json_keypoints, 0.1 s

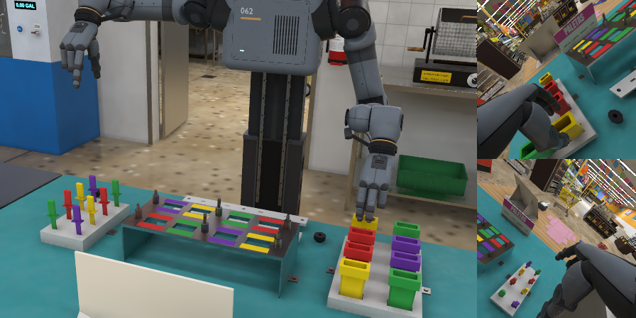R 463 -392 370, 0 0 -100, 100 0 0, 71, tips 17 -13 122, 29 105 124, 6 44 75, -13 40 67. L 448 316 115, 0 1 -100, -100 8 0, 45, tips 17 -16 124, 26 -77 124, 6 -78 124, -13 -40 67. Base. Camera 1538 260 622, -91 -22 -35, -25 97 4
{"right": {"points": [462.7, -392.2, 490.0, 417.3, -392.2, 370.0, 508.1, -392.1, 370.0], "thumb": [16.8, -13.0, 121.8], "index": [29.0, 104.9, 123.5], "middle": [5.6, 43.8, 75.2], "ring": [-13.1, 40.3, 66.6]}, "left": {"points": [448.5, 314.8, 235.2, 416.0, 318.3, 115.3, 480.6, 313.0, 115.2], "thumb": [17.1, -16.1, 123.7], "index": [26.3, -77.2, 124.4], "middle": [5.6, -77.6, 124.1], "ring": [-13.1, -40.5, 66.5]}, "base": [0.0, 0.0, 0.000]}

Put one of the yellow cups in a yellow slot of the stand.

{"right": {"points": [462.6, -392.3, 490.0, 417.2, -392.3, 370.0, 508.1, -392.2, 370.0], "thumb": [16.8, -12.7, 121.9], "index": [29.1, 105.0, 123.5], "middle": [5.6, 43.6, 75.7], "ring": [-13.0, 40.3, 66.4]}, "left": {"points": [448.2, 315.0, 219.5, 419.1, 318.2, 99.6, 477.2, 313.6, 99.5], "thumb": [17.1, -21.1, 123.7], "index": [26.3, -74.2, 124.4], "middle": [5.6, -74.6, 124.1], "ring": [-13.2, -40.6, 66.5]}}
